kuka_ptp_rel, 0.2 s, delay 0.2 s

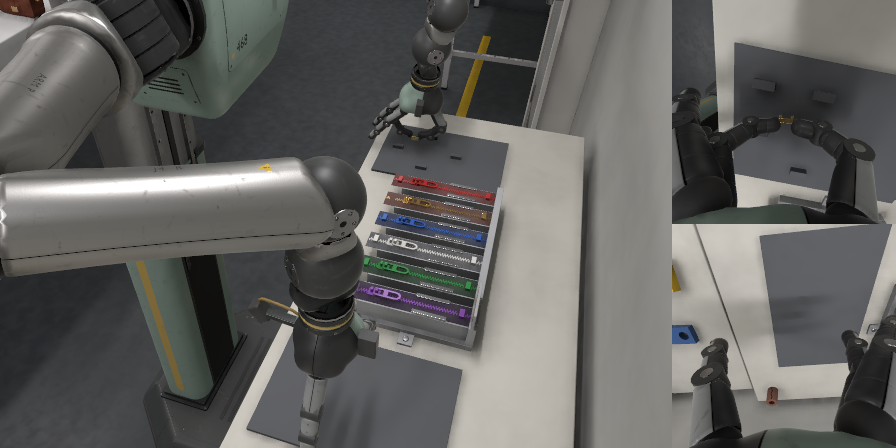R joints 116 78 -127 126 -77 -3 47, 377 -387 123, 1 1 -100, 1 100 1, 126, tips 0 -76 145, 23 102 130, 0 74 147, -23 103 129. L joints 108 54 -147 127 -58 -13 -20, 329 340 23, -9 12 -99, 99 10 -8, 10, tips 0 17 129, 23 -91 138, 0 -11 131, -23 -91 138. Torso joints 806. Base. Camera 511 -760 761, -23 70 -67, 95 31 0

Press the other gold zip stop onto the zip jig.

R: PTP_REL {A1 -0.08, A2 -0.08, A3 -0.03, A4 -0.16, A5 0.10, A6 0.02, A7 -0.09}
L: PTP_REL {A1 -3.52, A2 11.37, A3 4.74, A4 -5.36, A5 3.20, A6 11.04, A7 -13.93}
L: GRIP(0.0)
